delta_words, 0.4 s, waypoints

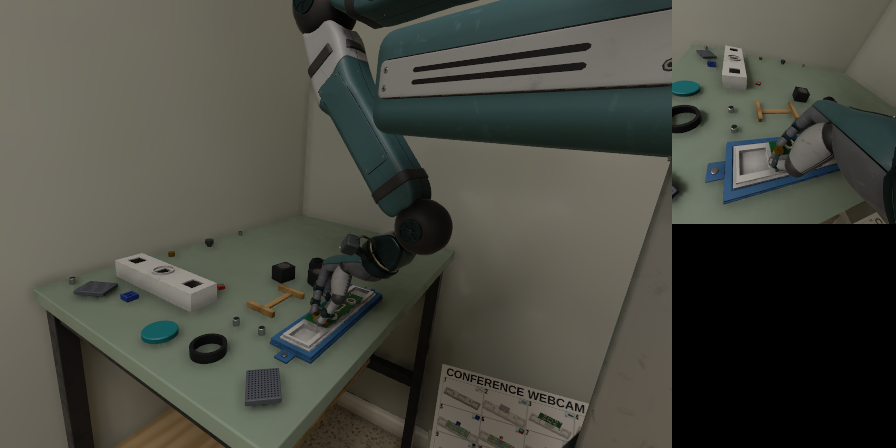R -7 296 513, -38 91 -14, -37 -1 93, 6, tips 14 30 124, 16 59 125, 6 44 71. Base. Camera 1133, 2 26 96, 100 -8 0

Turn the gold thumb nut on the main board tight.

R left 3 up 1 near 2 tipaway 22 ccw 41 tipright 23 open 1t500500500i500500500m500500500 B500500500
